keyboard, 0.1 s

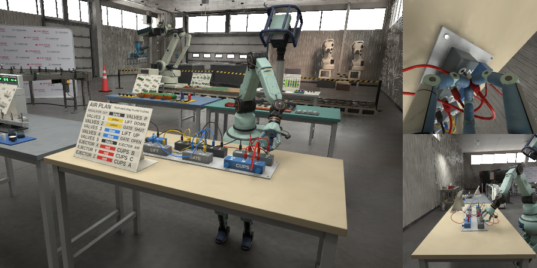R 343 431 1357, -27 75 -60, -27 -66 -70, 9, tips 0 -9 130, 13 5 134, -13 5 133. Base. Camera 510, 1 25 97, 100 -3 0

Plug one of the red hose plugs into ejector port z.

> d1 f1 w1 j1 x9
